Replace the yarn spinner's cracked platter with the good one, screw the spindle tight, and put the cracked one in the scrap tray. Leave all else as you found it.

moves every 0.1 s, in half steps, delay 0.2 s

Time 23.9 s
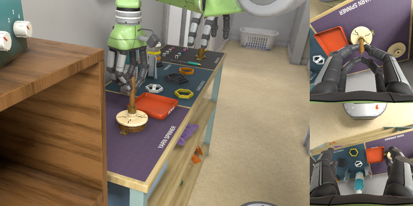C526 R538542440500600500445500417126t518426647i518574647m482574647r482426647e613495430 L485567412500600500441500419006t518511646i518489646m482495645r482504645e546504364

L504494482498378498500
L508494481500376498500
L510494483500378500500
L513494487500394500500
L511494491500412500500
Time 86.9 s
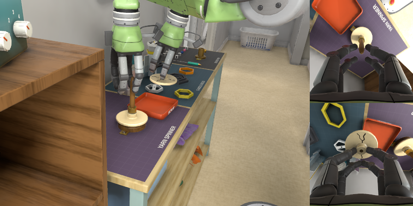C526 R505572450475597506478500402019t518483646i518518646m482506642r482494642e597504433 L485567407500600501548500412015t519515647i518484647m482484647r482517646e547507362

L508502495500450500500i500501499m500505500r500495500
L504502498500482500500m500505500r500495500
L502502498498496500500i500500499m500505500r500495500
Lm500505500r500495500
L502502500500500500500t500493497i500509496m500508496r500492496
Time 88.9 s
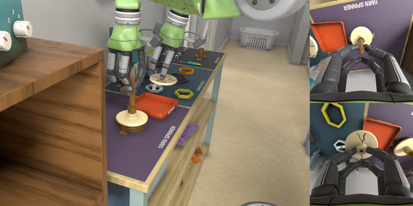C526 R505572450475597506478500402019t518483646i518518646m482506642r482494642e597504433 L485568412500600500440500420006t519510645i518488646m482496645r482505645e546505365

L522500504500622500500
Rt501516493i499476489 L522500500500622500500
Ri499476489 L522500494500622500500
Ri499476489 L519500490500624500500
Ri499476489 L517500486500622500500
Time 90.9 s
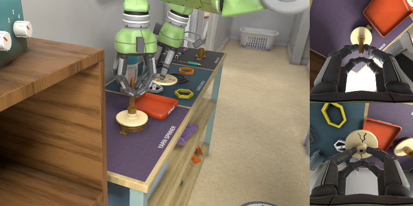C526 R506572450474597506478500402019t519483646i518518646m482506642r482494642e597504433 L490568405500600500596500529006t519510645i518488646m482496645r482505645e552502359

Lt500501500i500500501m500500501r500500501
L502500500500492500500t500501500i500499500m500499500r500501500
L506500501500466500500t500501499i500499499m500499499r500501499
L510502503500434500500t500501499i500498499m500499499r500501499
L513502509500406500500t500504500i500495500m500494500r500506500
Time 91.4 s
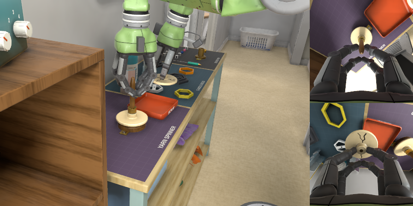C526 R505572450474597506478500402019t519483646i518518646m482506642r482494642e597504433 L490568405500600500594500534011t519513646i518486646m482494646r482507646e552502359

L513500513500388500500t500506501i500494501m500490501r500509501
L512500515500380500500i500497501
L510502515500378500500t500501501m500494501r500506501
L504502518500376500500t500499500i500501500m500497500
L500500518500376500500
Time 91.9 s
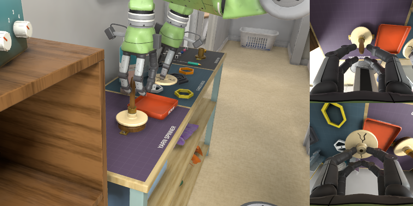C526 R505572450474597506478500402019t519483646i518518646m482506642r482494642e597504433 L493568408500600500529500596022t519519647i518481647m482484647r482516646e553503359

L496500517500376500500
L491502515500378500500
L489502513500378500500
L487502509500378500500
L484500506500378500500
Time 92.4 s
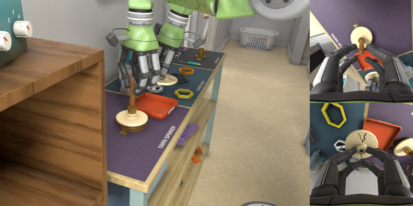C526 R505572450474597506478500402019t519483646i518518646m482506642r482494642e597504433 L492568412500600500434500575020t519518646i518482647m482482646r482518647e551505362

L482500502500376500500
L484500498500378500500
L483500494500376500500
L485500489500376500500
L487502487500378500500
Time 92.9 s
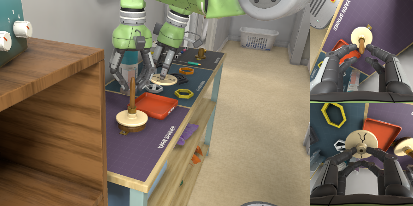C526 R505572450474597506478500402019t519483646i518518646m482506642r482494642e597504433 L487568414500600500404500474020t519518646i518482647m482482646r482518647e547505365

L492502483500378500500
L494500482500378500500
L500502482500378500500
L502500482500378500500t500498500i500503500m500502500r500497500
L508502481500376500500t500495500i500505500m500505500r500495500
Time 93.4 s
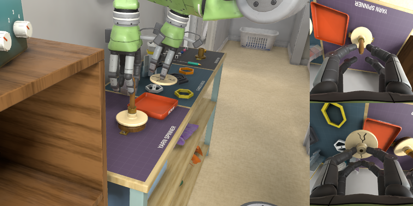C526 R505572450474597506478500402019t519483646i518518646m482506642r482494642e597504433 L484568410500600500482500402020t519518646i518482647m482482646r482518647e546506364

L510500483500380500500i500505500r500495500
Ri501476489 L513502487500396500500t500495500i500505500m500505500r500495500
L511502491500416500500t500495500i500505500m500505500r500495500
L508502495500450500500t499500500i500501500m500505500r500495500
Ri501476489 L504502498500480500500t500501500i500500499m500505500r500495500
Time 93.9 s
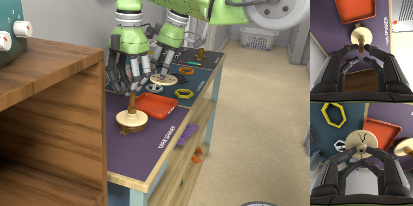C526 R505572450474597506478500402019t519483646i518518646m482506642r482494642e597504433 L486568406500600501582501443011t519513647i518486647m482488647r482512647e549508361

Ri501476489 Lm500505500r500495500
Ri501476489 Lt500498499i500503499m500501499r500499499
Ri501476489 L502500500500498500500t500485493i500522490m500518490r500482490
Ri502476489 L502500500t500473485i500538477m500534476r500466476
Ri502476489 Lt500466477i500547463m500543464r500457463
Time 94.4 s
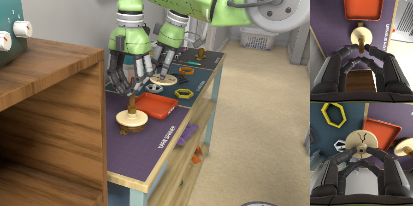C526 R505572450475597506478500402019t519483646i518518646m482506642r482494642e597504433 L487568405500600501590500456011t518513647i518486647m482493646r482507646e550508360

Ri502476489 L500500500500506500500t500467478i500546464m500541465r500458465
Ri502476489 L496500502500534500500m500541466
Ri502476489 L493500507500566500500i500546465
Ri502476489 L491500511500596500500t500468479
Ri502476489 L491500515500614500500
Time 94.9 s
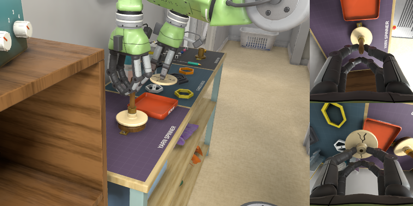C526 R505572450474597506478500402019t519483646i518518646m482506642r482494642e597504433 L486568405500600500586500449006t518510645i518488646m482496644r482504645e549508361

Ri502476489 L494500517500622500500
Ri502476489 L498500518500622500500
Ri502476489 L504500518500622500500
Rt499516493i502476489 L508500517502624500500
Ri502476489 L512500517502622500500
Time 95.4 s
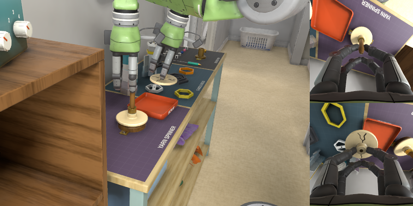C526 R505572450475597506478500402019t519483646i518518646m482506642r482494642e597504433 L484568410500600500492500400006t518511646i518489646m482496644r482504645e546506363

Ri502476489 L515500513500622502500
Ri502476489 L517500510500622502500
Ri502476489 L521500506500622500500
Ri502476489 L520500502500622500500
Ri502476489 L522500498500622500500
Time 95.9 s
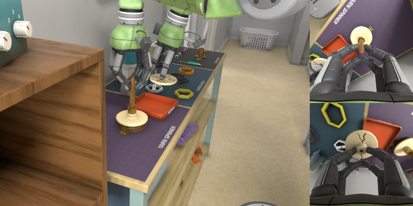C526 R505572450475597506478500402019t518483646i518518646m482506642r482494642e597504433 L487568414500600500407500464006t518511646i518489646m482496644r482504645e547505365

Ri502476489 L522500494500622500500
Ri502476489 L519500490500622500500
Ri502476489 L517500486500624500500
Ri502476489 L514500483500624500500
Ri502476489 L510500481500622502500
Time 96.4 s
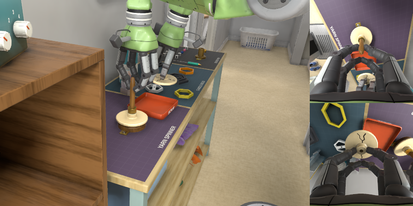C526 R505572450475597506478500402019t518483646i518518646m482506642r482494642e597504433 L492568413500600500427500568006t518511646i518489646m482496644r482504645e550505363

Ri502476489 L506500479500622502500
Ri502476489 L500500480500622500500
Ri502476489 L496500480500622500500
Ri502476489 L492500483500622502500
Ri502476489 L490500485500620502500
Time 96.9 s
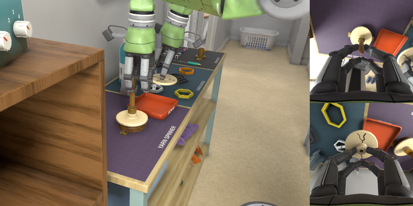C526 R505572450474597506478500402019t518483646i518518646m482506642r482494642e597504433 L493568408501600500530500595006t518511646i518489646m482496644r482504645e553504360

Ri502476489 L489500487500608500500
Ri502476489 L489500491500588500500
Ri502476489 L493500495500552500500
Ri502476489
Ri502476489 L502500500500502500500
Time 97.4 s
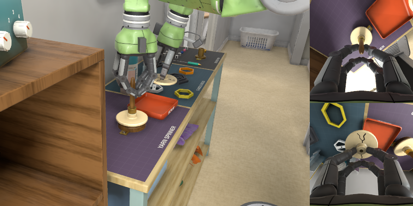C526 R505572450475597506478500402019t518483646i518518646m482506642r482494642e597504433 L490568405500600500593500537006t518511646i518489646m482496644r482504645e552502359

Ri502476489 L502500500
Ri502476489 Lt500475486i500537476m500533477r500467477
Ri502476489 Lt500491496i500514494m500513494r500487494
Ri502476489 Lt500501500i500500501m500500501r500500501
Ri502476489 L502500500500498500500t500501500i500499500m500499500r500501500
Ri502476489 L504500500500492500500t500501499i500499499m500499499r500501499
Ri501476489 L508500501500462500500t500501500i500499500m500499499r500501499
